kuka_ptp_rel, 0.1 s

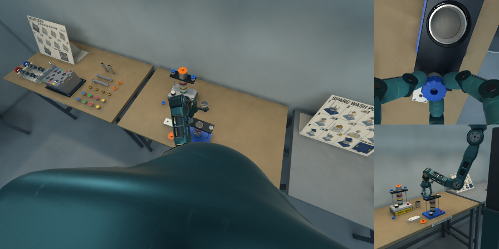R joints -25 13 101 -28 -85 -138, 474 127 199, 0 0 -100, -92 38 0, 23, tips 0 -22 152, 15 9 152, -17 10 152. Torso joints 844. Base. Camera 90 19 919, 43 13 -89, 29 -96 0

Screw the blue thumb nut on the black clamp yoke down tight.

PTP_REL {A1 -0.81, A2 1.97, A3 -3.05, A4 -3.90, A5 -5.40, A6 9.03}
GRIP(7.5)
SET_thumb({thumb_x 0.0, thumb_y 2.0, thumb_z -0.9})
SET_index({index_x -2.5, index_y -1.5, index_z -2.0})
SET_middle({middle_x 2.4, middle_y -0.9, middle_z -1.9})
